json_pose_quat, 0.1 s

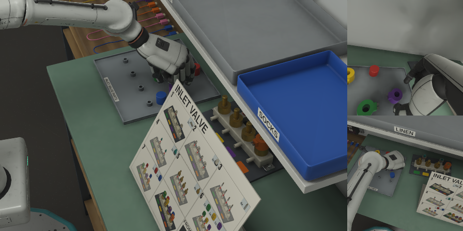R 669 168 68, 10 14 -99, 91 -41 3, 40, tips 21 24 177, 21 108 178, 9 62 105, -14 58 94, -31 56 84. Base. Camera 407 -1131 1130, 14 72 -68, 98 -22 -3
{"arm": {"position": [0.669, 0.168, 0.068], "rotation": [0.032, -0.837, -0.540, -0.080], "gripper": 0.040, "thumb": [0.021, 0.024, 0.177], "index": [0.021, 0.108, 0.178], "middle": [0.009, 0.062, 0.105], "ring": [-0.014, 0.058, 0.094], "little": [-0.031, 0.056, 0.084]}, "base": [0.000, 0.000, 0.000]}

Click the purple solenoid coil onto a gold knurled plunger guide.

{"arm": {"position": [0.669, 0.167, 0.067], "gripper": 0.036, "thumb": [0.021, 0.028, 0.177], "index": [0.021, 0.106, 0.178], "little": [-0.030, 0.056, 0.084]}}
